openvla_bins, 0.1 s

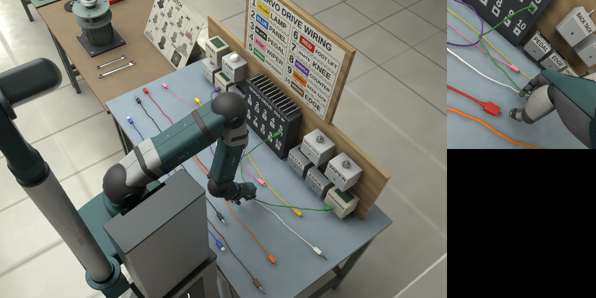R 80 195 1508, 0 59 81, 90 -35 26, 20, tips 15 24 124, 15 74 125, 6 44 75. Base. Camera 2158, 0 -59 -80

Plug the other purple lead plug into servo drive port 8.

130 124 125 128 127 127 49 128 128 128 128 128 128 128 128 128 128 128 128
